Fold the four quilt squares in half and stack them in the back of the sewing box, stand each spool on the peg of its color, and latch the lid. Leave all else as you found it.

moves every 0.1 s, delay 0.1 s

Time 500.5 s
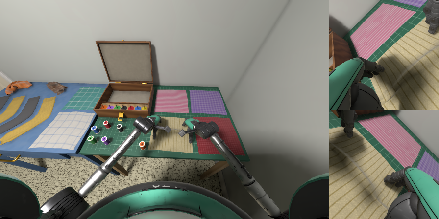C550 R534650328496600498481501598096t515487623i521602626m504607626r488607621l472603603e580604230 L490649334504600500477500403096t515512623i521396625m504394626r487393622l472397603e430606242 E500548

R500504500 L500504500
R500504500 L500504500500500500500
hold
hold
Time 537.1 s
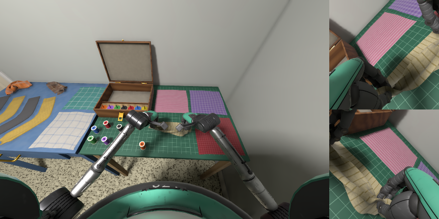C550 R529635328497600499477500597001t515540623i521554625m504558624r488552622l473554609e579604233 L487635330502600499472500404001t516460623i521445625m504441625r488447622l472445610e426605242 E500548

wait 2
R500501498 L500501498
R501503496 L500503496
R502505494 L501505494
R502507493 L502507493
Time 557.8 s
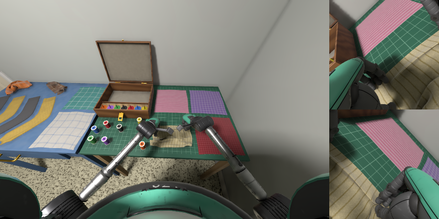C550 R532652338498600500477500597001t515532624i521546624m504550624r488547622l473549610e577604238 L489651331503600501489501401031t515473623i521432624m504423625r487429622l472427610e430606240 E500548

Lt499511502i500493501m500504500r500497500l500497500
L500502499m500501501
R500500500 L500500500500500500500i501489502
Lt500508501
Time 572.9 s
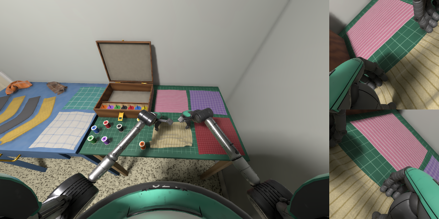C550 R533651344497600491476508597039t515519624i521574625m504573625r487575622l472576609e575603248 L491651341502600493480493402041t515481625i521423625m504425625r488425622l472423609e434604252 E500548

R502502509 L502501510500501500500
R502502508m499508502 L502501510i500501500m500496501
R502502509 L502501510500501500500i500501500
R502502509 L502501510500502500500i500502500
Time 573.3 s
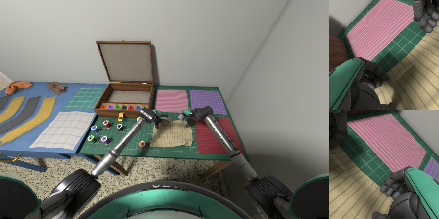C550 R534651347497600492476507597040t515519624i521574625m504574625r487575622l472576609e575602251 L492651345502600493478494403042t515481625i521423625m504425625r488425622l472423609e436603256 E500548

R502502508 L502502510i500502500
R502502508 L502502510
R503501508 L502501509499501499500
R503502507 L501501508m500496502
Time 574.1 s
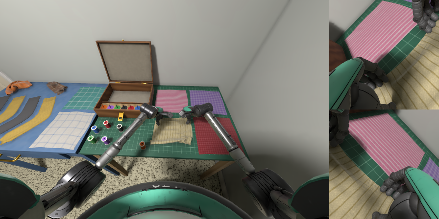C550 R535651352497600492476507597040t515519624i521574625m504575625r487575622l472576609e574601255 L493651351502600493475494403039t515481625i521426625m504428625r488425622l472423609e438602261 E500548

R501502501 Lm500493501
hold
R501501501 L500501501m500492502
R501499501 L500499501m500493502
R501496501 L500496501e494498504
R500494501 L500494501e491496506
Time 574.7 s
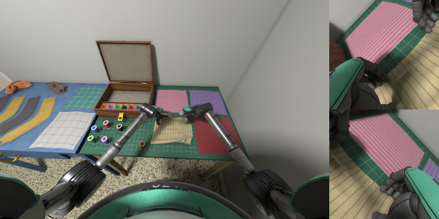C550 R535651352497600491476508597042t515519624i521574625m504579627r487575622l472576609e574601255 L494650351502600493475493403042t515481625i521426625m504423626r488425622l472423609e437601261 E500548

R500493501m500498499 L500493500m500501499e493496505
R500495500m500494498 L500495499m500505499e496498503
Lm500505499
Rm500496499
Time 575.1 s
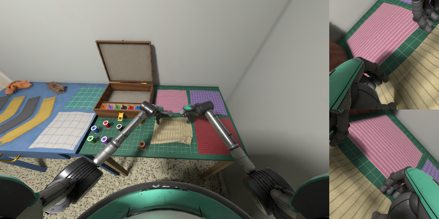C550 R535649352497600491476508597041t515519624i521574625m504577626r487575622l472576609e574601255 L493648351502600493475493403041t515481625i521426625m504423626r488425622l472423609e435600262 E500548

hold
Rt500497500i500503500m500502500r500503500l500503500 Lt500502500i500498500m500499500r500498500l500498500
R500498499501500500500t500491500i500509500m500508500r500509500l500509500 L500498499t500507500i500492500m500493500r500492500l500493500
R500497497t500486500i500514500m500514500r500514500l501511500 L500497497501500500500t500513500i500487500m500488500r500487500l500487500e494498501
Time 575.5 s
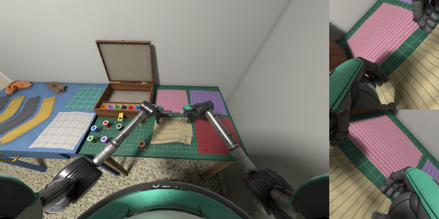C551 R535648352497600492476507597046t515516624i521578625m504578625r487578622l472580610e574601254 L493648350502600493475493403045t515483625i521423625m504423626r488422622l472420609e435600262 E500548

R500495494501501500500t500483500i500516500m500517500r500516500l501512499 L500495495502499500500t500516500i500484500m500484500r500484500l501488499e492499499
R500493492502502500500t500485500i500514500m500514500r500514500l501510497 L499493494t500516500i500485500m500485500r500485500l501490498
R500493491503502500500l500509497 L500493492502499500500l500493497
R500493489503502499500 L500492491503499500500
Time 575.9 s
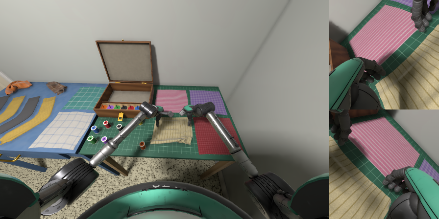C551 R535646349496600495478504598083t515498624i521596625m504595625r487596622l473593608e575602250 L493645348502600496476496403083t515502625i521404625m504405626r487404622l473407608e432600261 E500548

R500494489502502499500 L500494490
R500495488502502500500 L499495491502500500500
R500497488502501500500 L499498491502500499500
R500499489 L500499490
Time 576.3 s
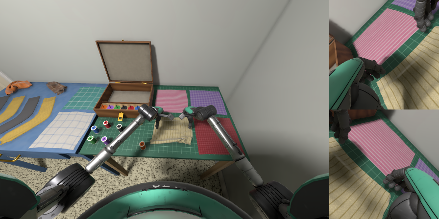C550 R535644344497600499481501598085t515496624i521597625m504596625r487597622l472598606e577603244 L493643344503600499477500403085t515504625i521403625m504404626r487403622l473405607e429602257 E500548

R500500489 L500499490
R500500488 L499500490
R499500488 L499501490
R499501488 L500501490
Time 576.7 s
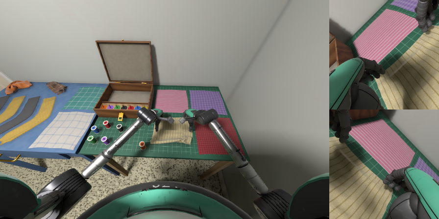C550 R535644339497600499481501598085t515496624i521597625m504596625r487597622l472598606e578604240 L493643340503600499477500403085t515504625i521403625m504404626r487403622l473405607e428603253 E500548

R499501488 L499501490500500501500
R500501487 L499500489
R500501487 L499501489
R500502487500501500500 L499501490
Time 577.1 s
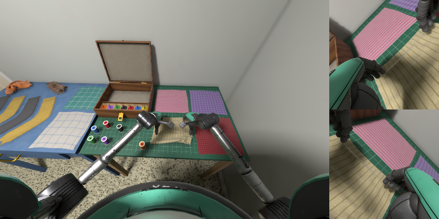C550 R535644334497600499481501598085t515496624i521597625m504596625r487597622l472598606e579604235 L492644335503600499477500403085t515504625i521403625m504404626r487403622l473404607e426603250 E500548

R499502489 L499502490
R499502490 L500502491
R500501492 L500501494
R500501494 L499501495
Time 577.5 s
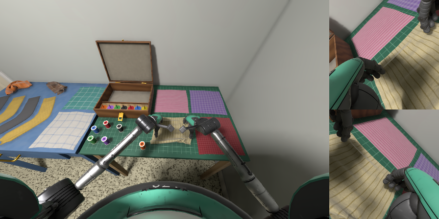C550 R535645330497600499482500598085t515496624i521597625m504596625r487597622l472598606e580604232 L492644332503600499477500403085t515504625i521403625m504404626r487403622l472404607e425604248 E500548

hold
hold
hold
R500501500t500503500i500499500m500499500r500499500l500499501 L501501501r500501500l500499500
R500503500t500508501i500496501m500498500 L501502501t500495501i500503501m500501500
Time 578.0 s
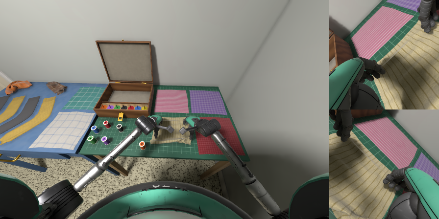C550 R534645329497600499482500598085t515496624i521597625m504596625r487597622l472598606e580604230 L492645331503600499477500403085t515504625i521403625m504404626r487403622l472404607e425604247 E500548

R500505500t500502500i500499500m500499500 L500504501t500500499i500502500
R500506500t500499500 L500506501t500497500i500502500
R500507500 L501507501t500488501i499506501m500503500
R500508500499499500500 L501508502t500498500i499500500m500500499
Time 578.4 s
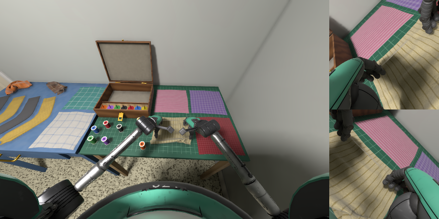C550 R535648329497600499482500598080t515499625i521595625m504595625r487596622l473595607e580604230 L492647331503600499477500403080t515501625i521406626m504405626r487404622l472403606e425604247 E500548

R500507500t500499500 L501507502t500503499i500498499
R500506501 L500506501m500499500
R500505500 L500504501
R500503500 L501503501i500499500
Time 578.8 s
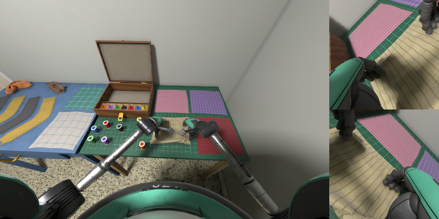C551 R535651329497600498481501598082t515498625i521595625m504595625r487596622l473595607e580604230 L492650332502600499477500403081t515501624i521405625m504405625r487404622l472403606e426604247 E500548

hold
L500501500
hold
hold
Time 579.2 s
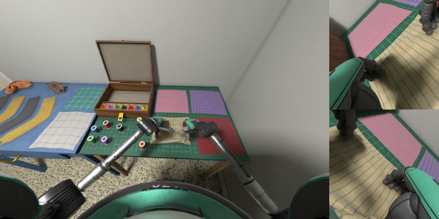C550 R535651329497600498481501598082t515498625i521595625m504595625r487596622l473595607e580604230 L493650332503600499477500403082t515501624i521404625m504405625r487404622l472403606e426604247 E500548

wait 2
R500501500 L500500500
R500502500 L500501500
R500502500 L500502500
R500502500 L500502500
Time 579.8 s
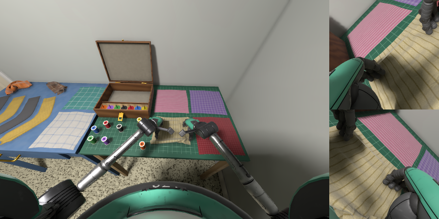C550 R535652329497600498481501598082t515498625i521595625m504595625r487596622l473595607e580604230 L493651332503600499477500403082t515501624i521404625m504405625r487404622l472403606e426604247 E500548

Rm501501500 L500503499
R500502500 L500503499499500500500
hold
hold
Rm500501501
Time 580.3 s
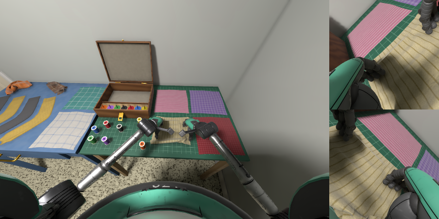C550 R535652329497600499481501598082t515498625i521595625m504595625r487596622l473595607e580604231 L493651333503600500477500403082t515501624i521404625m504405625r487404622l472403606e426604247 E500548

R500502499
R500502499500500500500 L500502500500500500500
R500503500
hold
R500502500m500501501 L500502500
hold
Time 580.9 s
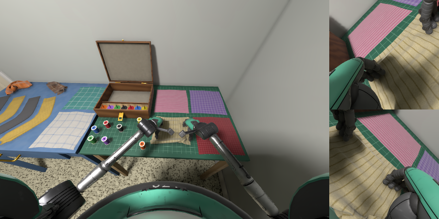C550 R535652329497600500481500598082t515498625i521595625m504595625r487596622l473595607e580604230 L493651333503600501477501403082t515501624i521404625m504405625r487404622l472403606e426604247 E500548

hold
Rm501502500
L500503500
hold
hold
L500502499m500499501
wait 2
Rm500502501 L500503500
hold
L500503500499500500500
hold
Rm500502500
hold
R500503500500500500500
R500502500 L500502500500500500500
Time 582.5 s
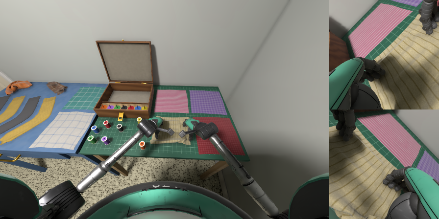C550 R535652329497600500481499598082t515498625i521595625m504595625r487596622l473595607e580604230 L493651333503600501477502403082t515501624i521404625m504405625r487404622l472403606e426604246 E500548

hold
hold
L500503500m501500500
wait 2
Rt500504500i500495500m500496500r500497500l500496502 Lt500494500i500505500m500504500r500503500l500501501
Rt500509500i500490500m500490500r500491500l500490502 Lt500489500i500511500m500510500r500509500l500506503
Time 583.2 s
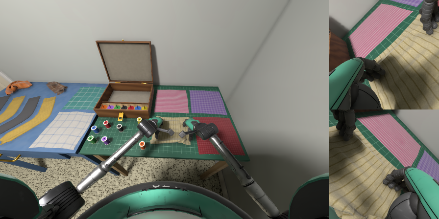C550 R535652329497600500481499598082t515498625i521595625m504596625r487596622l473595607e580604230 L493651333503600502478502403082t515502624i521404625m504405625r487404622l472403606e426604246 E500548

Rt500511500i500488500m500488500r500489500l500489502 L500502500t500486500i500513500m500512500r500511500l500509503
R500503500t500511500i500488500m500488500r500489500 Lt500486500i500512500m500512500r500511500l500511502
R500503500t500511500i500495500m500488500r500489500l500495500 Lt500488500i500505500m500512500r500511500l500508501
R500502500t500507500i500495500m500489500r500495500l500496500 Lt500495500i500505500m500505500r500505500
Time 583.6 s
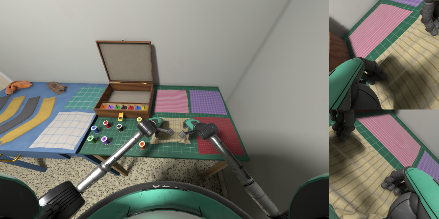C550 R535652329497600500481499598063t515505624i521581625m504587625r487584622l473583609e580604230 L493651333503600501477502403059t515491624i521420625m504414625r488416622l472415609e426604246 E500548

Rt501510500i500494500m500497500r500496500 Lt500496500m500505500r500504500l500504500
Rt502525497i500485498m500494499r500496500l500496500 Lt500496500m500505500l500504500
Rt503539490i499479495m500490497r500494500l500496500 Lt500495500
Rt503537490i499481496m500488498r500493500l500494500 Lm500505500
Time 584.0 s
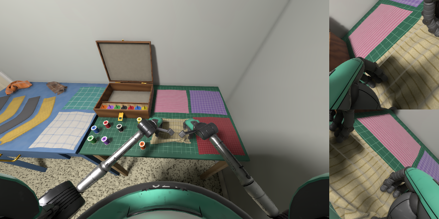C550 R535652329497600500481500598039t516520624i521569624m504580625r487577622l473578609e579604230 L493651333503600502477502403052t514488624i521423625m504418626r488422622l472420609e426604246 E500548

Rt501518494i500487497m500488498r500490500l500490500 Lt501488499i500506499m500504499r500505499l500504500
Rt499498502i500495500m500492500r500490500l500490500 Lt502475496i500513498m500507498
R500501500t499492504i500498501m500495501r500491500l500491500 Lt503468493i500517497m500510498r500505500l500504500
R500502500t499491504i500499501r500493499l500493500 Lt502476494r500505500l500505500
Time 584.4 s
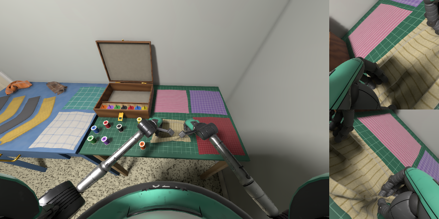C550 R535652329497600500481499598006t517542619i520558623m504568624r487565622l473567609e579604230 L493651332503600501477502403030t515473623i521432624m504424624r488426621l472424609e426604246 E500548

Rt499492503m500498501r500495499l500495500 Lt500495499i500505500m500507500r500507500l500508500
Rt499494502i500501501r500496500l500496500 Lt499507503r500508500l500508500
Rt499495502i500502502 L500501499t499510504i500498502m500504501r500506500l500506500
L500502499t499508503r500504500l501504500
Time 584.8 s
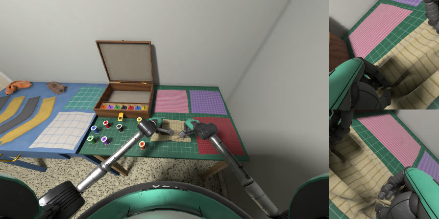C550 R534652329497600500481499598013t516533623i520556623m504566624r487559621l472561609e579604230 L493651333503600502477502403011t516461620i521440623m504429624r488433621l472432610e426604246 E500548

Rm500498501r500498500l500499500 Lt500506502r500503500l501503500
Ri501501501l500498500 Lm500503500l500503500
Rr500498500 Lt500503501r500502500
R501503499m500497500l500498500 Lt500503501i500499500
Rr500498500 Lt500504501
R501502498
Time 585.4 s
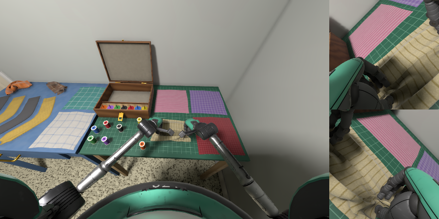C550 R534652329497600501481499598014t515531624i521556625m504566625r487556622l472558609e580604230 L493651333503600502477503403020t515469623i521438625m504430625r488439621l472437610e426604246 E500548

Rl500499500 Li500499501
hold
Lt500504501
Lr500501500
L500502498l500501500
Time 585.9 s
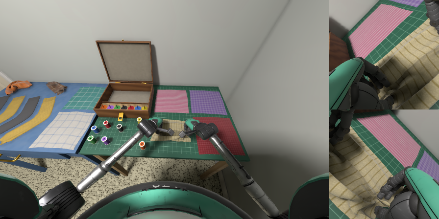C550 R535652329497600501481499598016t515530624i521556625m504566626r487555622l472557609e580604230 L493651333503600502477502403020t515470623i521437625m504432625r488439621l472437610e426604246 E500548

R500503499 Li500501500
Li500501500
Lm500501501
hold
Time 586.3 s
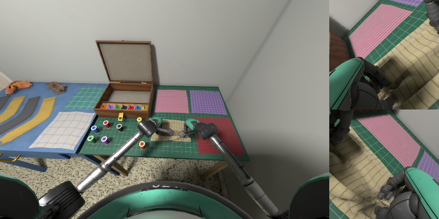C550 R534652329497600501481499598016t515530624i521556625m504566625r487555622l472557609e580604230 L493651333503600502478502403021t515471624i521437626m504432625r488440621l472438610e426604246 E500548

R501502499 Lr500501500
Lt500501501m500501500l501501500
hold
Li500502500
Rt500503500i500499500m500496500 Lt500497499i500503499m500502499r500501500l500501500
Rt501506499i500497499m500495499 L500502500t500494499i500505499m500503500
